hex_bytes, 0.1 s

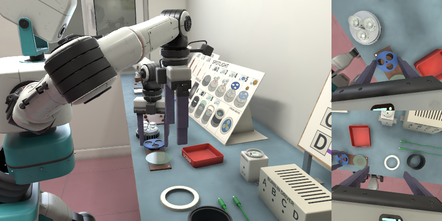R 20 272 685, 0 100 0, 19 0 -98, 128. L -51 434 961, 0 100 0, 99 0 -15, 78. Base. Camera 1243, -1 31 95, 100 2 0

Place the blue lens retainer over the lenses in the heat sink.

80080080080080080000082B7ED75E80080087E74B800800800
